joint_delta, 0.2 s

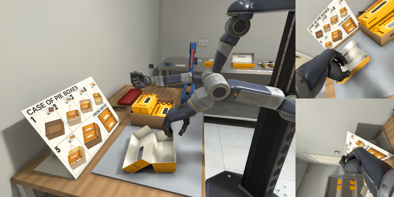R joints 35 25 2 55 113 -61 9, 607 -363 269, 49 72 50, 87 -44 -23, 0, tips 35 65 102, 20 42 64, 6 40 64, -10 37 59, -22 37 55. L joints 1 36 -27 71 28 -65 -17, 583 -2 128, 2 -5 -100, -75 66 -4, 22, tips 15 -29 124, 21 -66 126, 5 -66 126, -13 -66 122, -27 -67 110. Torso joints 726. Base. Camera 918 470 514, -39 -84 -39, -90 43 -2

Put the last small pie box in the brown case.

R499501500498501501499500t500500500i500500500m500500500r500500500l500500500 L497493500477501527490500t500500501i500500500r500500500l500499500 B500500500
